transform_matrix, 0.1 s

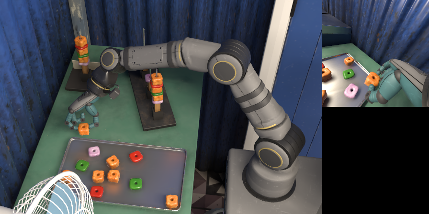R 586 -16 842, -11 39 -91, 96 28 0, 14, tips 14 20 91, 14 57 92, 6 37 56. Base. Camera 260 753 1814, 10 -67 -74, -99 -14 0
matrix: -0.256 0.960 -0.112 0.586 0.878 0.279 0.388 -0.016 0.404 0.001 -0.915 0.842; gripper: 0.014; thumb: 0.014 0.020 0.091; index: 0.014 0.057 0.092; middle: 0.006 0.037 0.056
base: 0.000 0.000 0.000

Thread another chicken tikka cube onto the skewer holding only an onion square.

matrix: -0.275 0.953 -0.130 0.555 0.872 0.304 0.384 -0.058 0.405 -0.008 -0.914 0.885; gripper: 0.000; thumb: 0.014 0.024 0.089; index: 0.015 0.051 0.090; middle: 0.006 0.037 0.055
